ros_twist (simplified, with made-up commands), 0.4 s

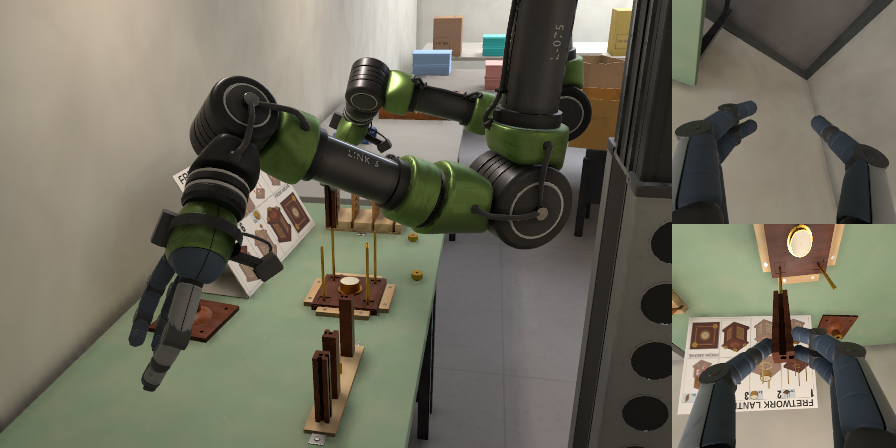R 440 -244 1028, 40 1 -92, -1 100 0, 18, tips 0 -19 145, 12 16 147, -12 16 146. L 429 517 1106, 38 32 -87, -52 85 9, 60, tips 0 39 146, 12 -37 146, -12 -37 146. Base. Camera 135 976 1441, 22 -90 -38, -97 -23 -3

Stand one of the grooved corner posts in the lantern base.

right_twist: {linear: {x: 0.000, y: 0.001, z: -0.042}, angular: {x: 0.00, y: 0.00, z: 0.00}}
right_gripper: {position: 0.003}
right_thumb: {thumb_x: 0.000, thumb_y: 0.000, thumb_z: 0.000}
right_index: {index_x: 0.000, index_y: 0.000, index_z: 0.000}
right_middle: {middle_x: 0.000, middle_y: 0.000, middle_z: 0.000}
left_twist: {linear: {x: 0.000, y: 0.000, z: 0.000}, angular: {x: 0.00, y: 0.00, z: 0.00}}
left_gripper: {position: 0.060}
left_thumb: {thumb_x: 0.000, thumb_y: 0.000, thumb_z: 0.000}
left_index: {index_x: 0.000, index_y: 0.000, index_z: 0.000}
left_middle: {middle_x: 0.000, middle_y: 0.000, middle_z: 0.000}
cmd_vel: {linear: {x: 0.000, y: 0.000}, angular: {z: 0.000}}
